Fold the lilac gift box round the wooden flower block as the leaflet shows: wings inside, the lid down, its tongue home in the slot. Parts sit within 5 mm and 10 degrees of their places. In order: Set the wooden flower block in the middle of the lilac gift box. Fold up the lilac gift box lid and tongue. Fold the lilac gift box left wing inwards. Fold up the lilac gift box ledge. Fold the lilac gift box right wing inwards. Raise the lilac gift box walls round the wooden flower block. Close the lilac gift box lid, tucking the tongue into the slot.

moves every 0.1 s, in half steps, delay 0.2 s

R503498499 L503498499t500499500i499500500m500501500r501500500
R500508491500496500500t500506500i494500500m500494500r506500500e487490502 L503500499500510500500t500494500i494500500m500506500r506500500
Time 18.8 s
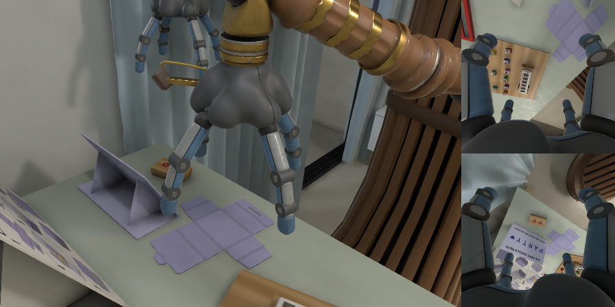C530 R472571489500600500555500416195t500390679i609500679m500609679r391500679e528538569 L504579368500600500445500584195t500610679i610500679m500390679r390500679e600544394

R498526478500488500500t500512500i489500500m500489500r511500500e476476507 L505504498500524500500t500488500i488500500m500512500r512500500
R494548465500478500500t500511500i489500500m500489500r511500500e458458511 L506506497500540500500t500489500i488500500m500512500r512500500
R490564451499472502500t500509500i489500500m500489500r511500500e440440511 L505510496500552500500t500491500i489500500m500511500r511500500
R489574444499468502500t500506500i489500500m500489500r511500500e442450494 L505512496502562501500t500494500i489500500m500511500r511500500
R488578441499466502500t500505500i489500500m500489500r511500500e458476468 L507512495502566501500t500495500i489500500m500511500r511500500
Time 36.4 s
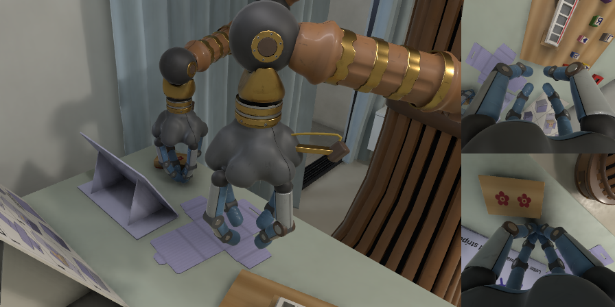C530 R473635458500600500560500420009t500483680i509498680m500512681r490498680e532548543 L509597363500600500561500421038t500529679i528500678m500472678r472500678e613539370

R492460528500540500500t500482500i519500499m500518500r481500500
R487478541500552500500t500482500i519500500m500518500r482500500
R484494546500558500500t500482500i519500500m500519500r481500500
R483498548500558500500t500482500i519500500m500519500r481500500
R486498547502556501500t500482500i519500500m500519500r481500500e520510501
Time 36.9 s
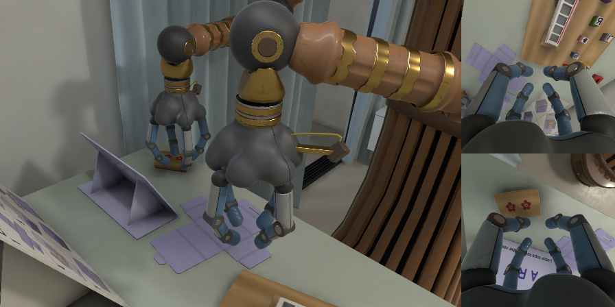C530 R472625462500600500542500409050t500465679i534500678m500534679r466500679e536550546 L509597363500600500561500421038t500529679i528500678m500472678r472500678e613539370

R487498541502552501500t500482500i519500500m500519500r481500500
R490498535500542500500t500485500i517500500m500517500r483500500
R492498528500532500500
R495498518502522501500
R500498509502510501500
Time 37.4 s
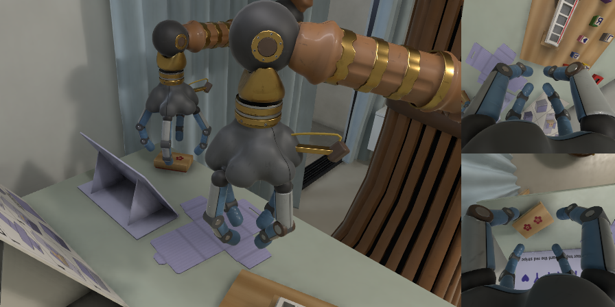C530 R467625474500600500490500400106t500436679i562500679m500562679r438500679e544554547 L509597363500600500561500421038t500529679i528500678m500472678r472500678e613539370

Rt500499500
hold
R503498499
R503504499
R502516501
R504530502
